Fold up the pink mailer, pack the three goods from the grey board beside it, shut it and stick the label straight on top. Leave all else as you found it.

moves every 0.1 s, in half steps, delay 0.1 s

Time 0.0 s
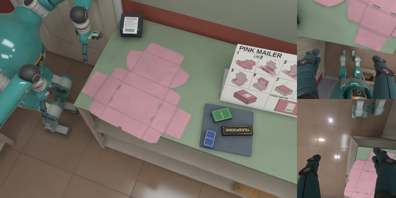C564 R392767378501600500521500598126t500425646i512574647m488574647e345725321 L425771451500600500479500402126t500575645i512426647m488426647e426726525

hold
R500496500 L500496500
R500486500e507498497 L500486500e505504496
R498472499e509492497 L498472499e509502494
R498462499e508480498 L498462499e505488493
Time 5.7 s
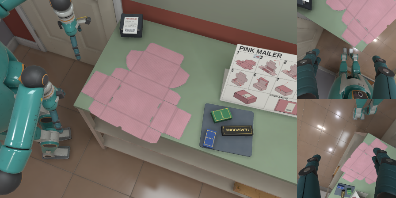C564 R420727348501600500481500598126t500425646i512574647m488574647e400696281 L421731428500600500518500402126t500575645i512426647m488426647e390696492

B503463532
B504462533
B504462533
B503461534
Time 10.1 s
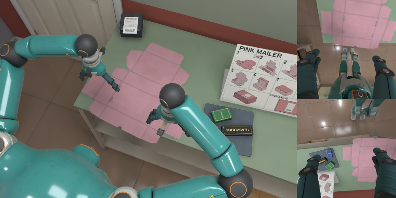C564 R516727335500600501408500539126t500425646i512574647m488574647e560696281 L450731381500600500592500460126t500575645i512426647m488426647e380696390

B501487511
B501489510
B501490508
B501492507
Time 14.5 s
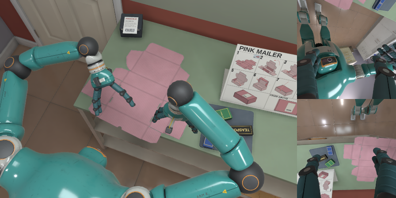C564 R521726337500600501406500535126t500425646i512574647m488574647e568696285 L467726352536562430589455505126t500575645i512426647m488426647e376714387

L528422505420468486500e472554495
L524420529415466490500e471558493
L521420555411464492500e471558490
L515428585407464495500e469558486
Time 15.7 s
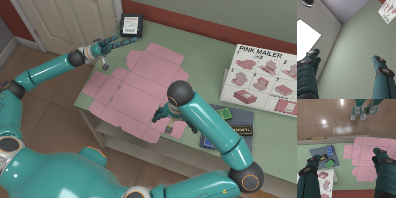C564 R521726337500600501406500535126t500425646i512574647m488574647e568696285 L477704414589455507534577553126t500575645i512426647m488426647e358745379

L512620586426478537500
L513618567434478540500
L508612549440478542500
L499608533446480543500
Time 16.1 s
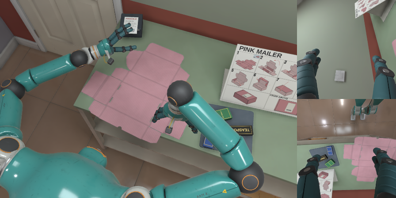C564 R521726337500600501406500535126t500425646i512574647m488574647e568696285 L480731435592494539505600504126t500575645i512426647m488426647e359743380

L489598524452480545500
L479588517455480545500
L469578510461480543500
L462568503465480541500e521462512
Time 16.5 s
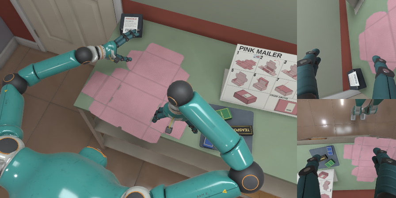C564 R521727337500600501406500535126t500425646i512574647m488574647e568696285 L477756441577545545472588461126t500575645i512426647m488426647e364735383

L455558498466478540500e519460511
L450546495470480537500e518464510
L449540490472482537500e516468508
L449528490476482535500e517470507
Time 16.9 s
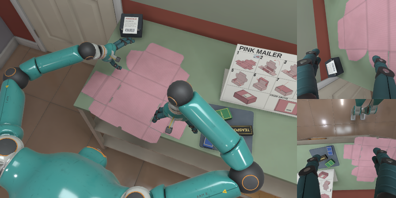C564 R521727337500600500406500535126t500425646i512574647m488574647e568696286 L467769440553574540457565437126t500575645i512426647m488426647e368727385

L449520490479482531500e514472505
L455514488482484526500e512474503
L457512488484486523500e511478502
L463504487485488521500e511480502
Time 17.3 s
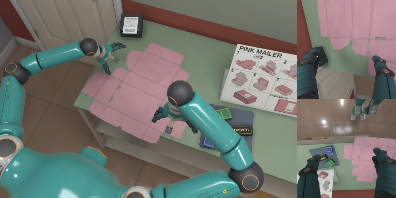C564 R521727337500600501406500535126t500425646i512574647m488574647e568696285 L457774438533588534454546424126t500575645i512426647m488426647e370723386

L467502487488488518500e509484501
L474502492493490514500e506488502
L480498494495494511500
L486500495494496508500
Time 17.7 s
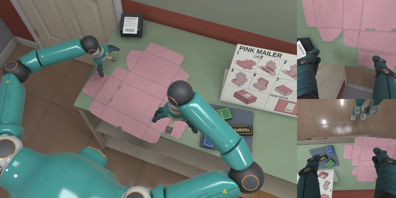C564 R521727337500600501406500535126t500425646i512574647m488574647e568696285 L449775435518594528456533417126t500575645i512426647m488426647e371719386

hold
L498500499
hold
hold
R495514514t500501500i500499500m500499500e498498506 Lt500498500i500502500m500502500
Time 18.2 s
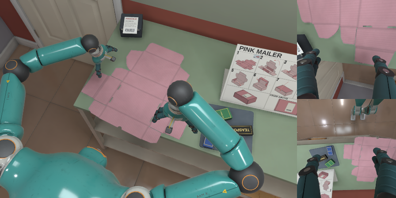C564 R521727337500600501406500535126t500425646i512574647m488574647e568696285 L447775435514596526456529415126t500575645i512426647m488426647e372718387

R493532532500502500500e494496515 Lt500490500i500510500m500510500
R488550550500504500500 Lt500488500i500512500m500512500
R484562562500506500500 Lt500489500i500511500m500511500
R484570566 Lt500492500i500511500m500511500
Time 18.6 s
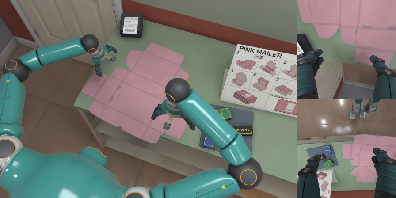C564 R519735345501600500407500536126t500426646i512573647m488573647e567699293 L447775435514596526456529415110t500565646i512437647m488437647e372718386

R484570566500504500500 Lt500494500i500511500m500511500
R484570566502506501500 Lt500495500i500510500m500510500
R484568566502506501500 Lt500494500i500504500m500504500
R484568566500504500500 Lt500493500i500503500m500503500
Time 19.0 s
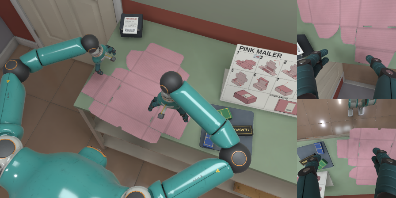C564 R516748358500600500408500539126t500426646i512573647m488573647e564705302 L447775435514596526456529415092t500557646i512448647m488448647e372718386

R481568567500504500500 Lt500499500i500503500m500503500
R482570565503506499500 Lt500488500i500514499m500514499
R484570566503506499500e468530546 Lt500497500i500501500m500501500
R484568566500504500500 Lt500488499i500507500m500507500
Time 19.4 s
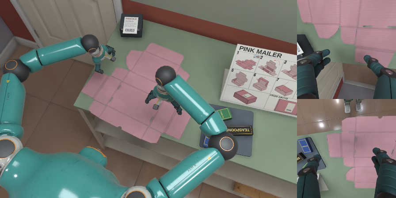C564 R512764372500600500410500543126t500426646i512573647m488573647e558714313 L447775435514596526456529415080t500551646i512454647m488454647e372718386

R483566564500504500500 Lt500503499i500494500m500494500
R487554551
R490540537502502501500
R495520518502502501500
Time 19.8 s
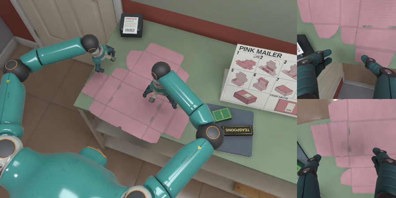C564 R508778386500600499411501545126t500426646i512573647m488573647e550721323 L447775435514596526456529415077t500548645i512454647m488454647e372718387

hold
hold
hold
R513514509506500499500 L498518513503500499500
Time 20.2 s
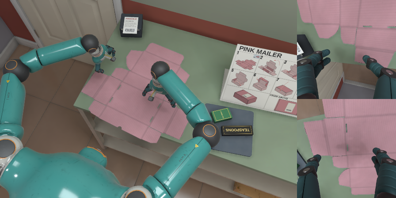C564 R508780388500600500411500546126t500426646i512573647m488573647e548722324 L447775435514596526456529415081t500550645i512452647m488452647e372718387

R528530519512500501500 L494536530504500498500
R541550528515500503500 L492556548507500497500
R550562534521498502500 L491566559508500496500
R548566533519498501500 L489570555508500496500
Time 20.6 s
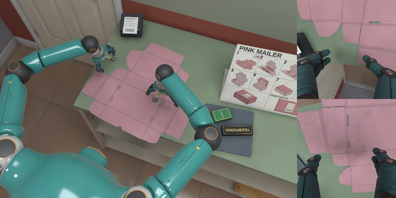C564 R513786392499600507411496546126t500426646i512573647m488573647e550726322 L446782441515595529456532416081t500550645i512452647m488452647e373722387

R540558527516498501500 L491564545508500496500
R521546515 L495550525
R508534503504500501500 L497536508e507512497
R500522500 L500522500
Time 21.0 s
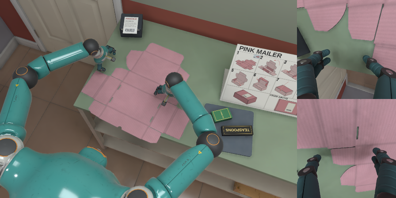C564 R521800398498598518411490544126t500426646i512573647m488573647e552733318 L445796451517593533458537417081t500550645i512451647m488451647e376731386

R499516497 L499518497
hold
L500518500t500502501
R500508500
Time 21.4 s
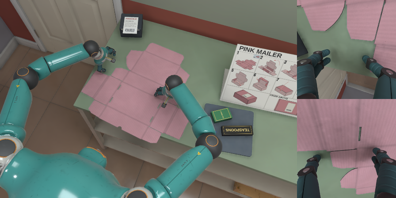C564 R521801398498598519410490543126t500426645i512573647m488573647e552734318 L445797451517593533457537417079t500548645i512451647m488451647e377731386

Lt500504501
L500516500t500504501
R498506496 L503514495t500505501
R495506489 L507512486
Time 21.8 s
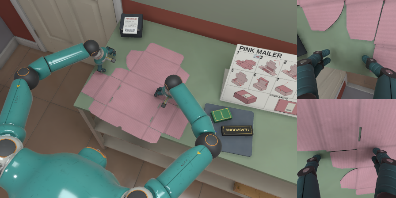C564 R521802398499598518410491543126t500425645i512573647m488573647e551734319 L444797450517593532457536417078t500547645i512451647m488451647e377731386

R492504480501500503500 L507508468t500507501
R488504472501498503500t500502501e517494482 L501506452t500508501
R486502467501496503500t500503501 L487506445503496499500t500510500
R486502464499494504500 L477506441503492499500t500510500
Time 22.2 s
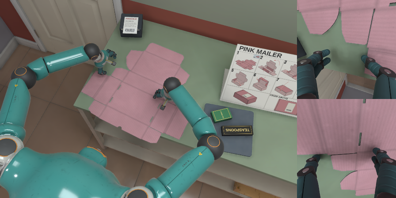C564 R519802394499598519410491542126t500424645i512573647m488573647e553733317 L445797445517593533457537418077t500546646i512451647m488451647e373730386

R487502462499494504500 L472508438500492500500t500511499
R487504462501492503500t500503502 L471508439500492500500t500511499
R487504462499492502500 L471508439500492500500t500511499
R487504462499494502500t500504502 L473508440500492500500t500511499e462492491
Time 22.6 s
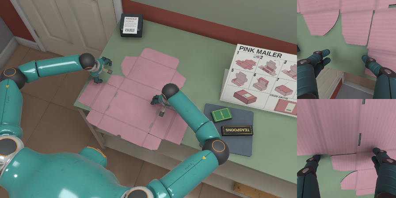C564 R516802386497598519407490536126t500425645i512573647m488573647e558733311 L439797431515593535462538415080t500549646i512451647m488451647e361729383

R490504469499496502500 L476508450499492502500
R491504477498496503500t500503501 L481508463499494502500
R495504487 L490510479t500509499e491480499
Le504460505
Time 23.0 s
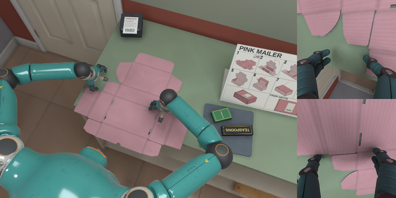C564 R515802381497598518406491532126t500426646i512573647m488573647e559732309 L436797423514593535466538414082t500551646i512451647m488451647e357728383

R498504496501502503500 L496508495e510454507
Rt500503500 Le513454506
Le517452504
Le518454502
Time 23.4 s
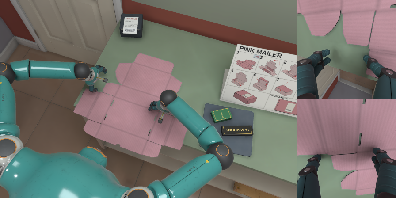C564 R514802380497598519406491532126t500426646i512573647m488573647e560732309 L435797422514593535466537414082t500551645i512451647m488451647e359718384

Rt500502501 Le521454502
Rt500502501 L497508498500500500500t500507500e522456503
Le523456501
Lt500506500e529456500
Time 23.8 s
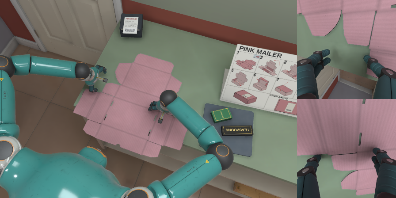C564 R514802380496598519406491532126t500426645i512573647m488573647e560732309 L436797422514593535466537414083t500552645i512451647m488451647e365705384

Rt500502501 L497506498t500502500i500503500m500503500e528456497
R498488499 L497492498t500491495i500511491m500511491e518462495
R494472501 L499472494t500488492i500512489m500512489e500468493
R468470500494500501500t500500501 L505470465503500499500t500488492i500513486m500513486e493474493
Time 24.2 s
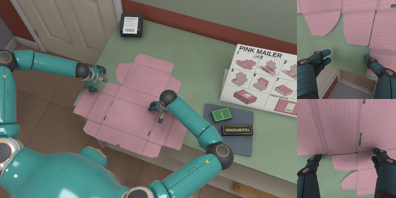C564 R514801380496598518406490532126t500427646i512573647m488573647e560732309 L435796422514593534466537413077t500550645i512456645m488456645e369699384

R432486493487500498500t500499500 L507490422503500499500t500491491i500504493m500504493e496484495
R413500489483500496500t500498499 L508504404t500491491i500504495m500504495e501494498
R410504490483502496500t500499499 L509506402503500499500t500492496i500500501m500500501e506502502
R414510488485502497500 L510510400t500493503i500506499m500506499e515510506
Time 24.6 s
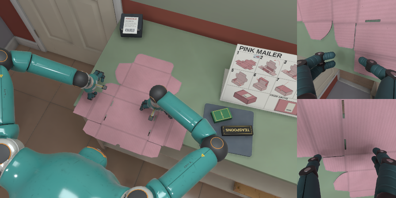C564 R502797379497599511406494533126t500427646i512573647m488573647e554731317 L436793408514592536466538414050t500535633i512467632m488467632e368695383

R419514488485500497500 L510512400501500498500t500504504i500502499m500502499e524512507
R441520491489500498500 L510510400t500502497e534514506
R469528496 L510510400501498498500t500501495i500499499m500499499e542522509
R489528498 L510512400503498499500t500497498i500503498m500503498e555528511
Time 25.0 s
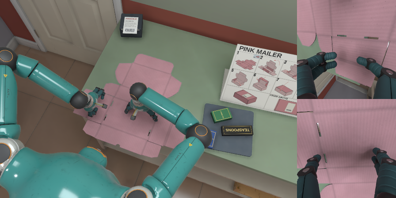C564 R485801376500600500406500534126t500426645i512573647m488573647e542735327 L438795383515592537467540415045t500533632i512470631m488470631e375698385

R496522499 L511512399503500499500t500491498i500509496m500509496e565534511
R498514499 L510508400t500499499i500499500m500499500e573536506
Ri500501500 L509510402501500498500e593530498
Rm500501500 L514508422499502497500e622472477
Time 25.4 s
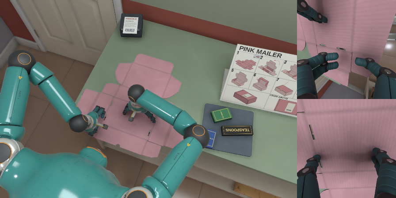C564 R484803376499600501406499534126t500425645i512572647m488572647e542736327 L440797360515591539467542415037t500528630i512474629m488474629e392706386

L513504453499502497500e645402444
L510502468499500497500e667368396
Rt500502501 L500500483500498500500e655380368
L493500495501498503500e588434410
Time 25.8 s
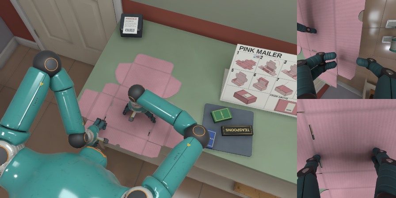C564 R484803376499600501406499534126t500425645i512572647m488572647e542736327 L442798349517590539467543416043t500531630i512470631m488470631e426682366

L496500502e526478469
Rt500502501i500501499
Rm500501499
R498514499498500496500i500502499m500502499 L502504501
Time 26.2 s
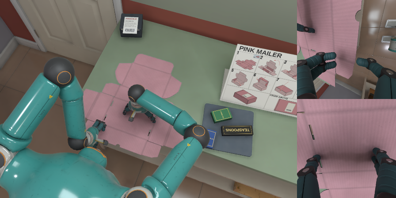C564 R484803376499600501406499534126t500425645i512572647m488572647e542736327 L441799349516591539467542416043t500531630i512470631m488470631e429680362

R498518499496500495500 L499526494500498500500e501540523
R498522499496500495500 L498542496e497566537
R497526501496500492500 L502544508e484566542
R497528501t500503501 L507534522e471550539
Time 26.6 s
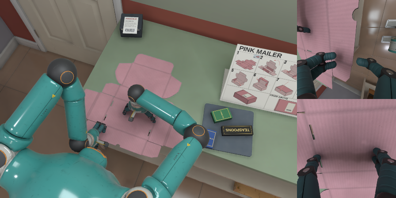C564 R484803376500600501406499534126t500425645i512573646m488573646e541736327 L441804349515591540468543415043t500531630i512470631m488470631e428691368

Rm500501500 L510518531e461526536
L511500534499500502500e454506532
L508480524496498502500e454486522
L503462517493498503500e444470518
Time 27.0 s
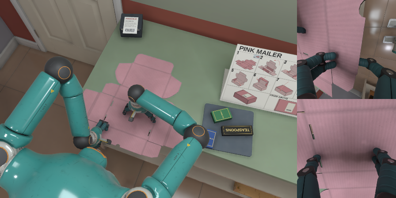C564 R484803376499600501406499534126t500425645i512573646m488573646e542736327 L443807354515591539468542415044t500531630i512470631m488470631e419693375

L506452523487500505500e426454517
Rt500503502 L510450536480500508500e425438507
R497528498i500501501m500501501 L513454548477500509500t500497498e441428491
L521462555477500509500t500495498
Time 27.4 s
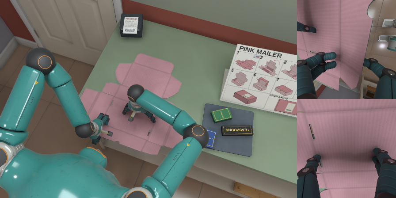C564 R484803376500600501406499534126t500425645i512574646m488574646e541736327 L444798358511594531467533412047t500535631i512470631m488470631e408685377

L525472566478500507500t500494498e464464492
Rt500503501 L526486568482500505500t500493498e461504512
L524502567488500504500e469524520
L520512560493500503500t500494499e490526515
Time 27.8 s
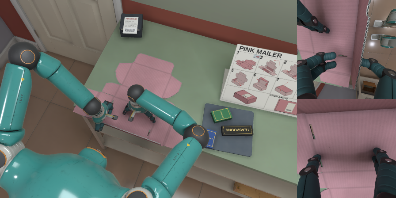C564 R484803376500600501406499535126t500426646i512574647m488574647e541736327 L449792369506599516465517408046t500533629i512470631m488470631e399679376

Ri500500499m500500499 L514514543e502520508
L509512530t500495500e504514505
Rt500503500 L505508518e503506502
Ri500499500 L501504506
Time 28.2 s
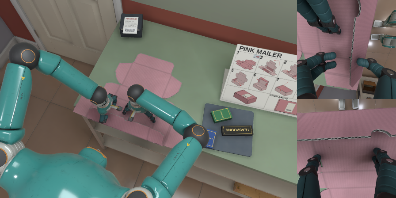C564 R484803376500600501406499534126t500426646i512574646m488574646e541736327 L452794377505599513465514407043t500531629i512470631m488470631e397683379

L495494489
Rm500499501 L489490470t500498500
L480494448t500499500
Rt500504502i500498501 L471502439497500501500t500501500e503484492
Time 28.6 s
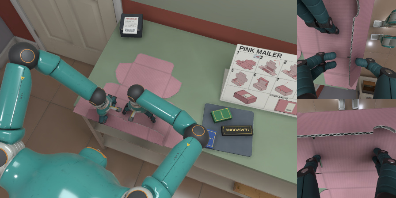C564 R484803376500600501406499534126t500425645i512574646m488574646e541736327 L451793374505599513465514408040t500528629i512470631m488470631e397681378

Rm500498501 L456514451493500503500e490494500
L441524472489500505500t500502501e468514512
Rt500504502i500498502 L431528499485498504500t500502501e431532523
L432524519485500504500e411542524
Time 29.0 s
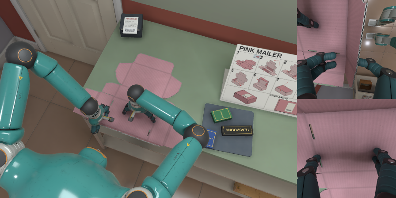C564 R484803376500600502406499534126t500425645i512574646m488574646e541736327 L441796363503600509464510407041t500529629i512470631m488470631e394681378

Rt500504502 L445520521488500504500t500502500e420540518
Ri500497501m500498501 L464514517492500504500t500501500e450526510
L482508509e482508502
Rm500498501
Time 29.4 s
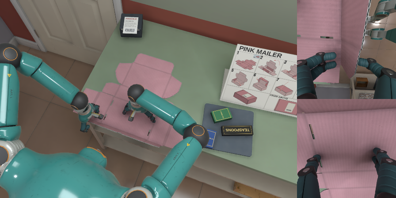C564 R484803376499600501406499534126t500425645i512573647m488573646e541736327 L429800367500600501465501406044t500531630i512470631m488470631e378689382

L501500503
hold
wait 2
Rt500505502 L501502506
hold
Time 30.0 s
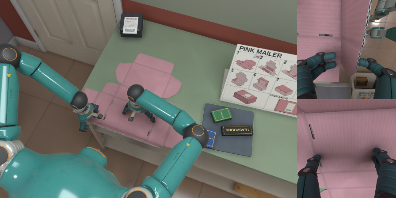C564 R483803376500600501406499534126t500425645i512573646m488573646e541736327 L429800367500600500465500406044t500531630i512470631m488470631e378688382

hold
Ri500497502 L505498513
L509494526498502499500
R499530497m500497502 L510488538
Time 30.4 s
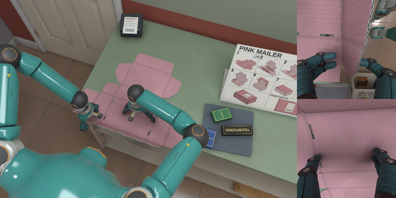C564 R483803376500600501406499534126t500426646i512574646m488573646e541736327 L429800368500600500465500406044t500531630i512470631m488470631e378688382

L513484548
Ri500496501 L522482546498500496500
Rm500497501 L531486543496500492500
L540490537495500489500t500499499
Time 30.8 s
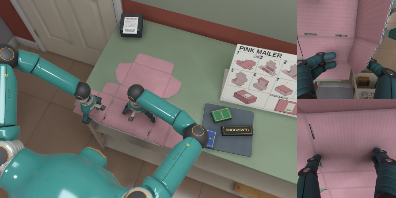C564 R484803376499600501406499534126t500426646i512574647m488573647e541736327 L433796377501600499464500407045t500532630i512470631m488470631e376688382

L547490527495500487500e508506503
L551490510496500485500
L551492496496500485500t500497498
L550498483494500484500
